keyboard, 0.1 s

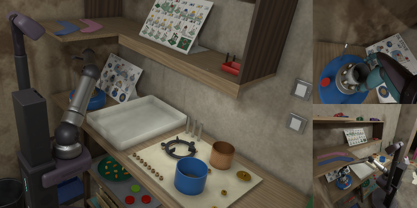R -413 814 1860, -4 100 -4, -7 4 100, 87, tips 15 -4 124, 24 97 126, 6 98 125, -10 41 65, -21 39 59. Base. Camera 1008, 4 46 88, 100 -9 0

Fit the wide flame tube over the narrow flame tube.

> r1
